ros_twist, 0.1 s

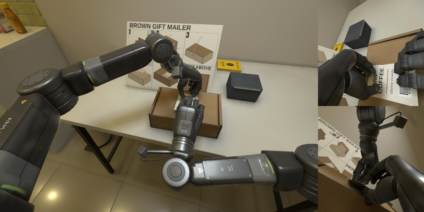R 520 49 104, 89 -1 -45, 45 -1 89, 15, tips 16 31 124, 21 60 125, 5 61 125, -12 60 121, -28 62 109. L 603 50 95, 0 -1 -100, -52 85 -1, 24, tips 15 -26 125, 21 -65 125, 4 -65 125, -13 -67 122, -27 -69 109. Base. Head 16 36. Camera 164 25 476, 66 22 -72, 27 -96 -5

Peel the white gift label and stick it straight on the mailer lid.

right_twist: {linear: {x: -0.015, y: 0.004, z: 0.007}, angular: {x: 0.00, y: 0.00, z: 0.00}}
right_gripper: {position: 0.018}
right_thumb: {thumb_x: 0.000, thumb_y: 0.000, thumb_z: 0.000}
right_index: {index_x: 0.000, index_y: 0.000, index_z: 0.000}
right_middle: {middle_x: 0.000, middle_y: 0.000, middle_z: 0.000}
right_ring: {ring_x: 0.000, ring_y: 0.000, ring_z: 0.000}
right_little: {little_x: 0.000, little_y: 0.000, little_z: 0.000}
left_twist: {linear: {x: 0.000, y: 0.000, z: 0.000}, angular: {x: 0.00, y: 0.00, z: 0.00}}
left_gripper: {position: 0.024}
left_thumb: {thumb_x: 0.000, thumb_y: 0.000, thumb_z: 0.000}
left_index: {index_x: 0.000, index_y: 0.000, index_z: 0.000}
left_middle: {middle_x: 0.000, middle_y: 0.000, middle_z: 0.000}
left_ring: {ring_x: 0.000, ring_y: 0.000, ring_z: 0.000}
left_little: {little_x: 0.000, little_y: 0.000, little_z: 0.000}
cmd_vel: {linear: {x: 0.000, y: 0.000}, angular: {z: 0.00}}
head: {pan: 0.00, tilt: 0.00}
